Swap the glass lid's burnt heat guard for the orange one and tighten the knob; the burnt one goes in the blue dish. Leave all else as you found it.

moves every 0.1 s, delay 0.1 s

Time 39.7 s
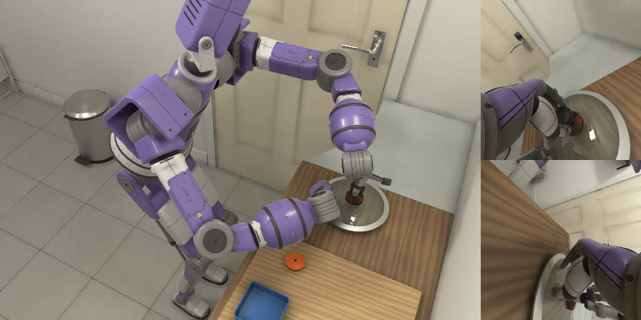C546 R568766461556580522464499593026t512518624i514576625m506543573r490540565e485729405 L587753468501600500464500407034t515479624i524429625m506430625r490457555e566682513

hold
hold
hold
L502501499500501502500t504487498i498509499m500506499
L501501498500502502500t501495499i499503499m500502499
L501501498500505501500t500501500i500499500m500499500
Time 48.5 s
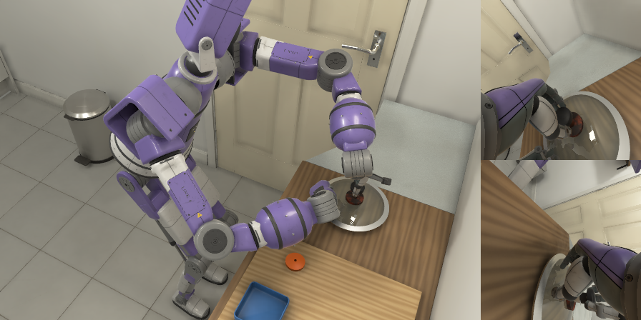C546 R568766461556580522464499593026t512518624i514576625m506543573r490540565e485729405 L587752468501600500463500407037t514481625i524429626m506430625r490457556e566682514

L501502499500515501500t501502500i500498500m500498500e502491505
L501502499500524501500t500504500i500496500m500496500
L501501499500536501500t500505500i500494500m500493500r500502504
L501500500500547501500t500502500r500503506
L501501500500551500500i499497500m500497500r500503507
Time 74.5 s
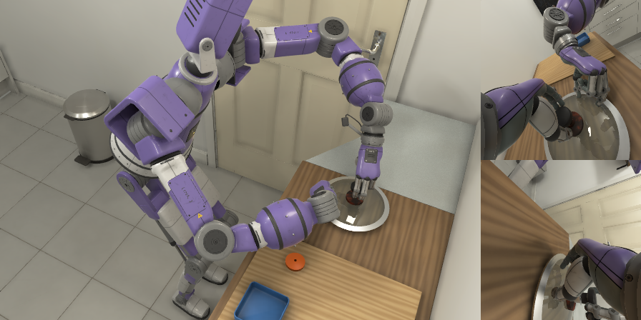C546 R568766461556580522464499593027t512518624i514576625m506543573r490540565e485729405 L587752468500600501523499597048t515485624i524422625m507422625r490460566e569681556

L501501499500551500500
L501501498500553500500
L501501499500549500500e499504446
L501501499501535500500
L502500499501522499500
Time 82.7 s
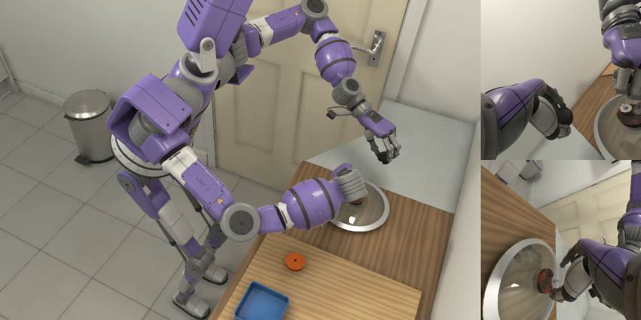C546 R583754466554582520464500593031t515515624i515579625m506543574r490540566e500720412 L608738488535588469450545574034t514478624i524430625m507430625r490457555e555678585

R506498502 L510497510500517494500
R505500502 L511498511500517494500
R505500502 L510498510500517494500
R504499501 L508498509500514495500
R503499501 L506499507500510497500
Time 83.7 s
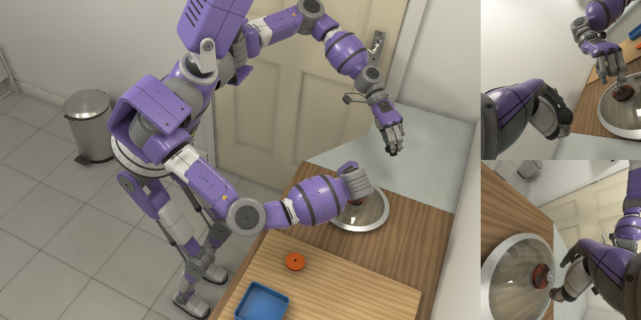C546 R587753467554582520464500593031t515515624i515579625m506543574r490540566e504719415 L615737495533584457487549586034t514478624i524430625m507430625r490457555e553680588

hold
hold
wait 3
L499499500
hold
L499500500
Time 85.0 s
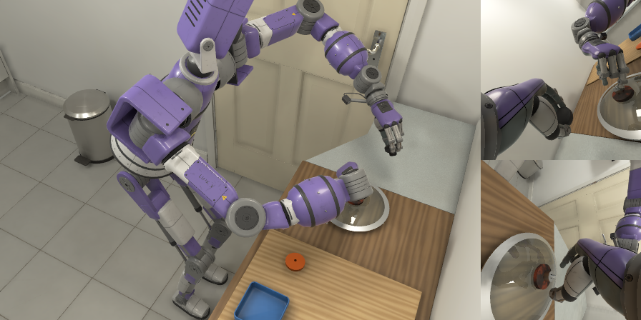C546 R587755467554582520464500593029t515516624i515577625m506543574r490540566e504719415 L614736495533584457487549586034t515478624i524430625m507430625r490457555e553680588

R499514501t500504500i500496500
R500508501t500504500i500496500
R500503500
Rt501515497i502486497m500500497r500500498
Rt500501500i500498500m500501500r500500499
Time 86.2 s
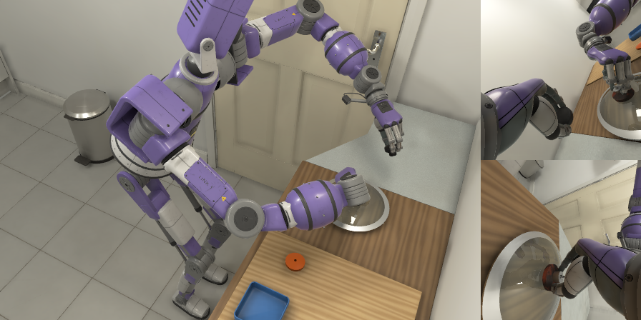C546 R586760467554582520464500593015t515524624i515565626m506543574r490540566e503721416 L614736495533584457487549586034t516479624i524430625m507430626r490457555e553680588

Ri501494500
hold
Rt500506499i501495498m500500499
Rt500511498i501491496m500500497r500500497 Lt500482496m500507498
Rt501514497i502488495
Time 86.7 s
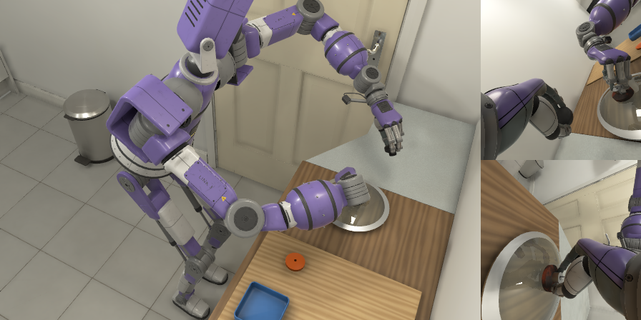C546 R586760468554582520464500593012t515524624i516560626m506543574r490540566e503721416 L614736495533584457487549586034t516479624i524430625m507430626r490457555e553680588

Rm500500497r500500497
Ri502487496m500500497r500500497
R500498499m500500497
R500488499m500500497r500500497
R499478499m500500497r500501497
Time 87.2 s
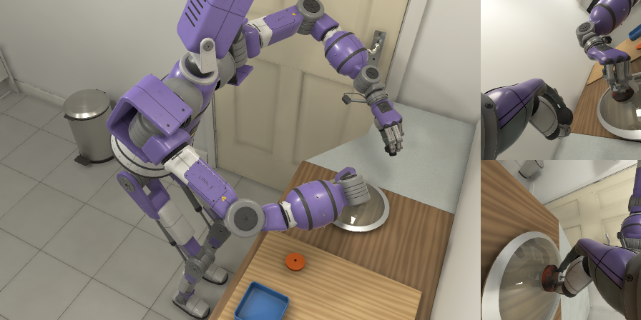C546 R586760468554582520464500593008t515528624i516559625m506544570r490540561e503721416 L614736495533584457487549586034t515478624i524430625m507430626r490457555e553680588

R492477495
R483484488m500500497r500501497
R471498479
R461509473i501489496m500500497r500501498
R456515470
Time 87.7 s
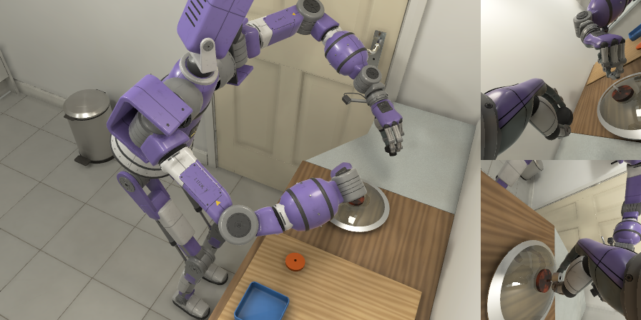C546 R580751462554582520465501594009t515528624i516559625m507544566r490541557e497720408 L614736495533584457487549586034t515478624i524430625m507430626r490457555e553680588

R457515470
R459519472t501512497m500501499r500501499
R465524477
R479528486
R492528494
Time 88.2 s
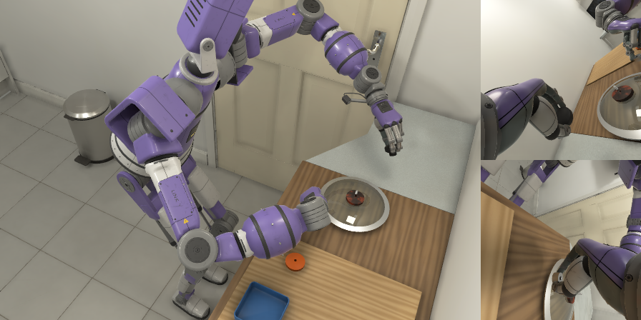C546 R558761447554582520465501594009t515528624i516559625m507544563r490543555e474725395 L614736495533584457487549586034t515478624i524430625m507430626r490457555e553680588

R499522499500500501500
R500513500
R500506500
hold
hold
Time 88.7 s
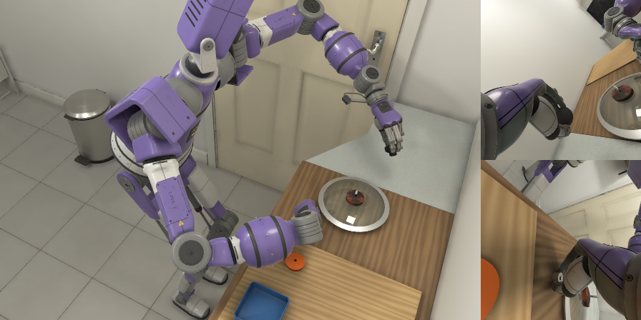C546 R556770446554582520465500594009t515528624i516559625m507545563r490543555e471728396 L614736495533584457487549586034t515478624i524430625m507430626r490457555e553680588

Lt502482496
Rt501509498i502492497
Rt500503499i500497499
Rt500499500i500501500
Rt500499500i500501500
Rt500499500i500502500
Rt500498500i499503500
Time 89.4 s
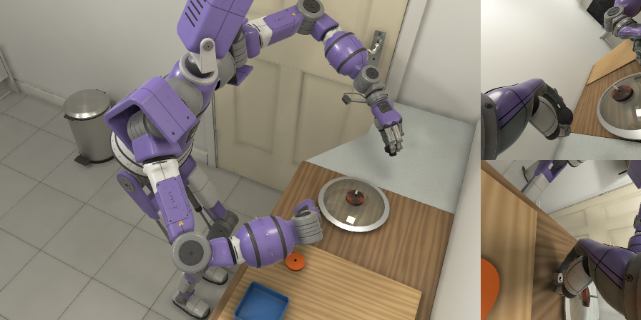C546 R556770446554582520465500594012t515525624i516559625m507545563r490543555e471728396 L614736495533584457487549586034t515478624i524430625m507430626r490457555e553680588

Rt500495500i499509501m500500502r500499502
Rt500488500i499518500m500499505r500499505
Rt501482500i500526500m500499504r500498508
Rt500482500i501531498m500499507r500498507
Rt501486500i502525497m500500506r500499505
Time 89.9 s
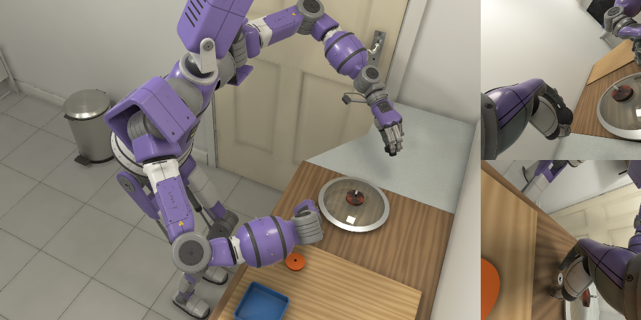C546 R556770446554582520465500594030t515515624i515576625m507544567r490542560e471728396 L614736495533584457487549586034t515478624i524430625m507430626r490457555e553680588

Rt500492500i501517497m500500506r500499503
Rt501497500i500498501r500500502
Ri499490503
Rt500501500i499488503
Rt500502500i499492501
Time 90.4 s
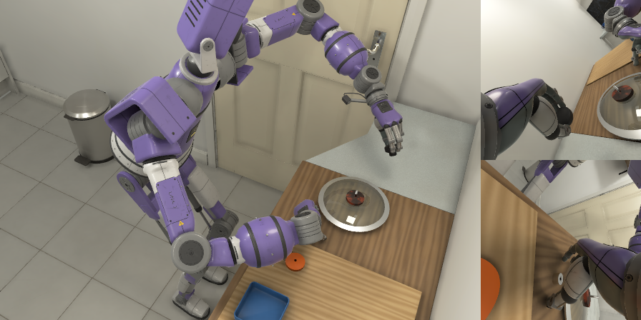C546 R556771446554582520465500594053t515501624i516595624m507543574r490540566e471728396 L614736495533584457487549586034t515478624i524430625m507430626r490457555e553680588

Rt500505500
Rt500506500i500495500m500500499
Rt500511500i501490500m500500497r500500497
Rt500513500i501488500
Rt501508500i501493500m500500497r500500497
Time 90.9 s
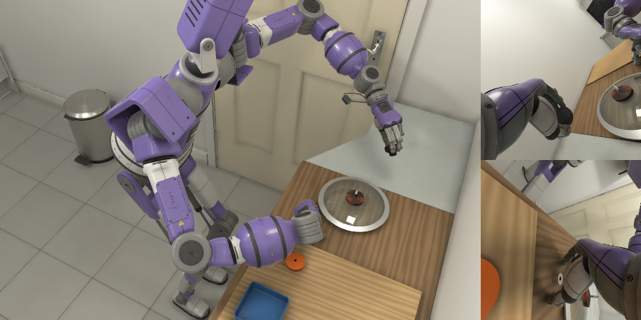C546 R556770446554582520465500594042t515507624i515585625m507544573r490540565e472728396 L614736495533584457487549586034t515478624i524430625m507430626r490457555e553680588

Rt500501500i501500500m500500497r500500497
R500498500t500496500i500504500m500500497
R501485500t500495500i500505500m500500497r500501498
R503471502t500498500i499503500m499500505r500500505
R513463509t500494500i500506500
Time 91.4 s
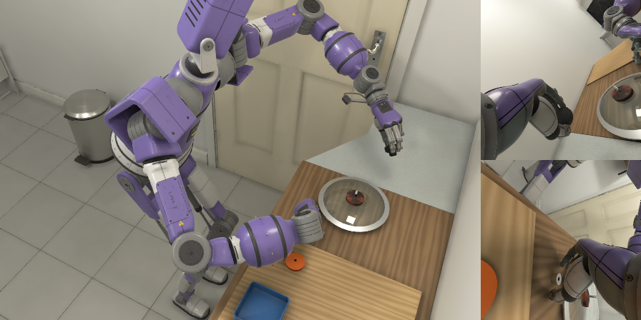C546 R556768446554582520465500594036t515512624i515582625m507544568r490541561e472727396 L614737495533584457487549586034t515478624i524430625m507430626r490457555e553680588

R525466518
R537475525m500500502
R543488529
R545494531
R542495530500500500500
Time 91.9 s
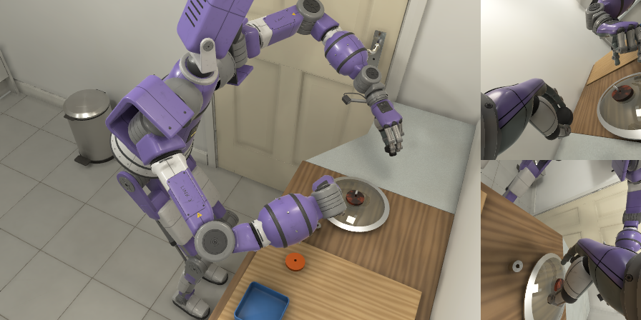C546 R570754456553582520464500593044t515506624i515587625m506543574r490540566e489722402 L614737495533584457487549586034t515478624i524430625m507430626r490457555e553680588

R535496525
R525499518
R514500509
R505500503
hold
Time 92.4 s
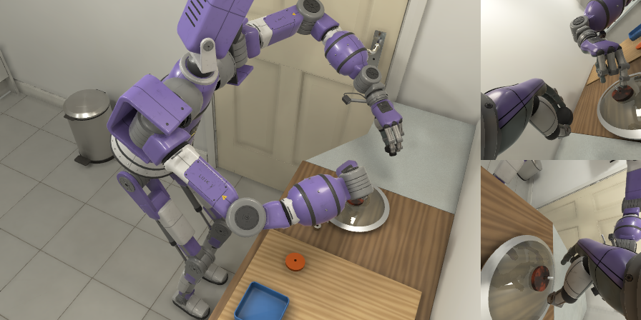C546 R586752467553582520464500593044t515506624i515587625m506543574r490540566e504718414 L614736495533584457487549586034t515478624i524430625m507430626r490457555e553680588

hold
hold
hold
hold
R500508500
R500517499
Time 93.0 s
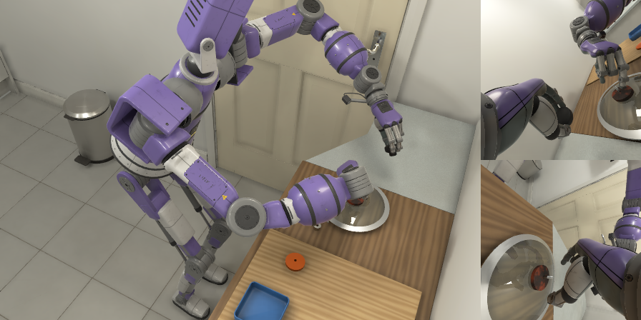C546 R586752467553582520464500593044t515506624i515587625m506543574r490540566e504718414 L614736495533584457487549586034t515478624i524430625m507430626r490457555e553680588

R500520500
R500517500
R500516500
R500513500
R500508500
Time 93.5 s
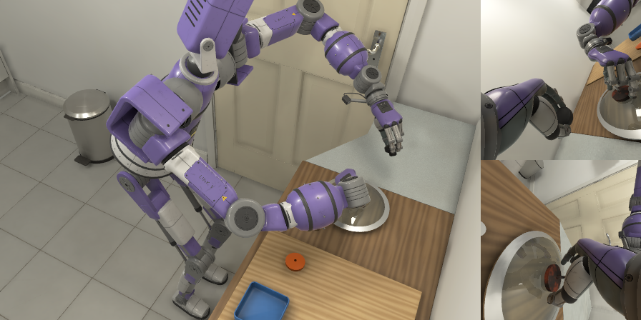C546 R586762467553582520464500593044t515506624i515587625m506543574r490540566e503721416 L614736495533584457487549586034t515478624i524430625m507430626r490457555e553680588

hold
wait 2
Rt500505500i500494500
hold
Rt500505500
Rt500504500i500495500
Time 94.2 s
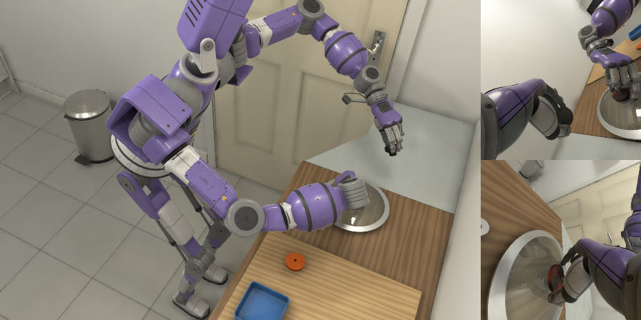C546 R586763467553582520464500593039t515509624i515583625m506543574r490540566e503722417 L614736495533584457487549586034t515478624i524430625m507430626r490457555e553680588

Rt500504500i500495500
Ri500495500
Rt500503500i500495500
Rt501500500i500499500
Rt501506499i501494499m500500499r500500499
Rt501512499i501489499m500500497r500500497
Rt500515498i501486498
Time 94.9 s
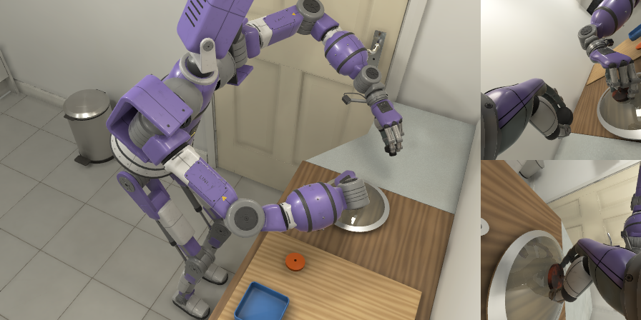C546 R586763467553582520464500593032t515514624i515578625m506543574r490540566e503722417 L614736495533584457487549586034t515478624i524430625m507430626r490457555e553680588

Rm500500497r500500497
R500494500t501515498i502484498m500500497r500500497
R500483500t501515498m500500497
R500472500m500500497r500500497
R499468500500501500500
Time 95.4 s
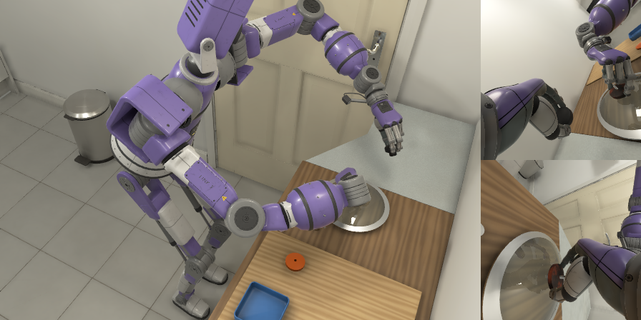C546 R586758467553582520464500593030t515515624i515577626m506543569r490541561e503721416 L614736495533584457487549586034t515478624i524430625m507430626r490457555e553680588

R493474492500502500500i501485497m500500497r500501497
R481484476500504500500
R472495464500505501500m500500497r500501498
R467500459500505501500
R467502459501505500500m500501498r500501498
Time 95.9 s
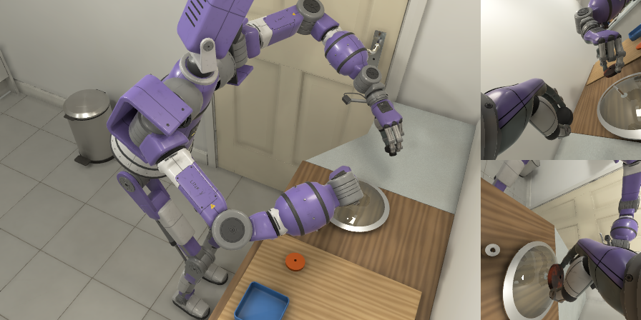C546 R578749456554582516471500596030t515515624i515576625m506543565r490542557e496719405 L614736495533584457487549586034t515478624i524430625m507430626r490457555e553680588

R468502460501505500500
R467502460500504500500
R467502459500504500500 Lt503482496
R467502458500505501500
R467502459500505501500
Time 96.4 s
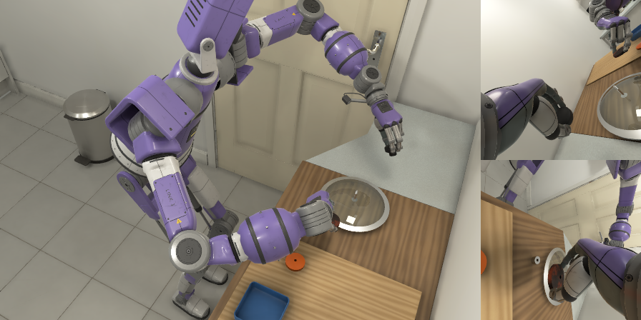C546 R560750434556582512479500598031t515515624i515576625m506544564r490543556e473719391 L614736495533584457487549586034t516478624i524430625m507430626r490457555e553680588

R467502458500505500500
R467502459500505500500
R468502459500505501500
R467502459500505501500
R467502459500505500500
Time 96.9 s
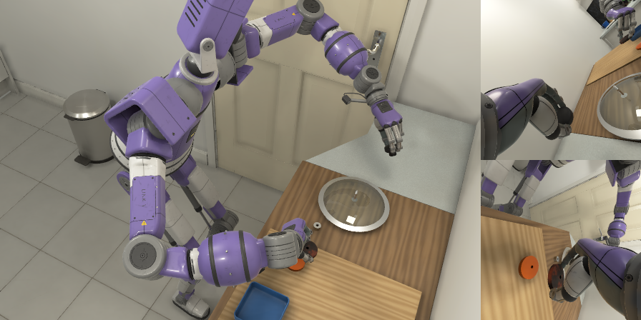C546 R542751411556582506489500599031t515514624i515576625m506544564r490543556e451714383 L614736495533584457487549586034t516478624i524429625m507430626r490457555e553680588

R468502460500505500500
R467502458500505501500
R466502458500505501500 Lt500482495
R468504461500505500500
R470507463500505500500
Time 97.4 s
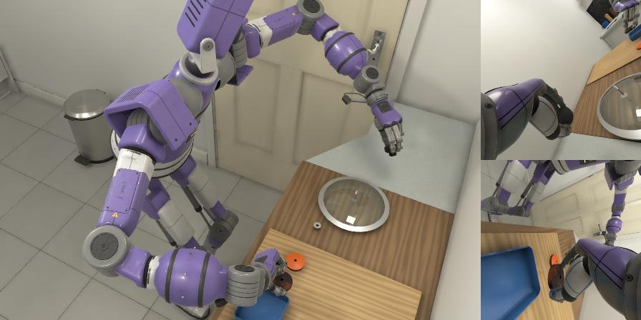C546 R524751389557582501498500600031t515514624i515576625m506544564r490543556e432704381 L614736495533584457487549586034t516478624i524429625m507430626r490457555e553680588

R477511471500504500500
R488516484500503500500
R496516495500502501500
hold
hold
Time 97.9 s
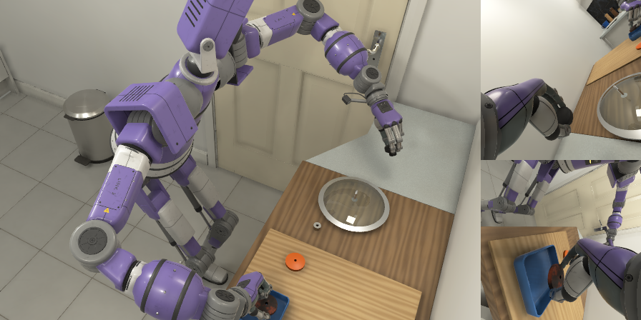C546 R516758378557582498504500600031t515514624i515576625m506544564r490542556e426700381 L614736495533584457487549586034t515478624i524429625m507430626r490457555e553680588

hold
R500500500
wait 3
R500509502
R499517503
R499519502
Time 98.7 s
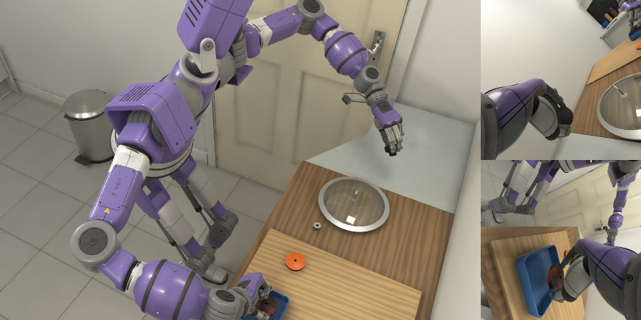C546 R516759379556583498504500600031t515514624i515576625m506544564r490542556e426701381 L614736495533584457487549586034t515478624i524429625m507430626r490457555e553680588

R500516501
R500512501
R500508500
R500504500
hold
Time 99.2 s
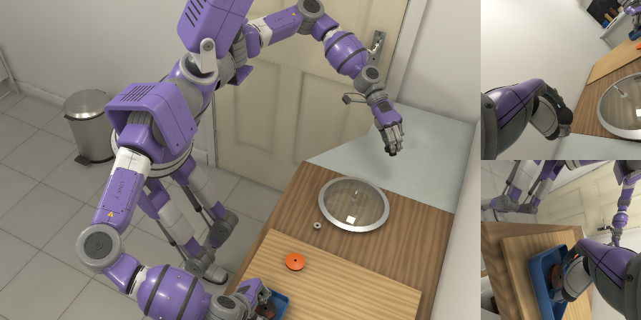C546 R516767379557582498504500600031t514515624i515576625m506544564r490542556e427705382 L614736495533584457487549586034t515478624i524429625m507430626r490457555e553680588

R500502500
hold
R500500500
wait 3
Rt501513498i502487498m500501499r500501500
R500501500t500505500i500495500m500500499
R500502500t500499500i500501500m500499500r500499500
Rt500499500m500499501r500499500
R500502500t500499500i500502500
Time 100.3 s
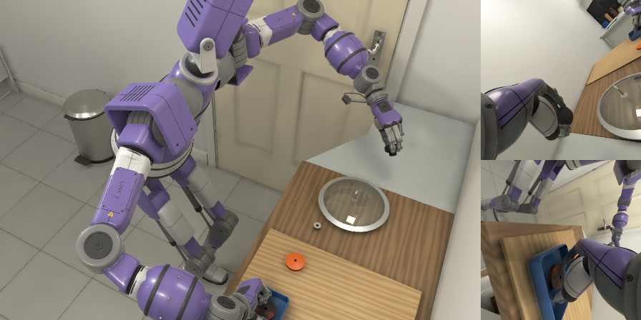C546 R516767379557582498504500600033t514513624i514577625m506544563r490543556e427705382 L614736495533584457487549586034t515478624i524429625m507430626r490457555e553680588

Rt501498500i501502500
Rt501496500i501506500
Ri501507500m500500505r500499505
Rt502496500i501507500m500500506r500498507
Ri501505500m500500506r500498508
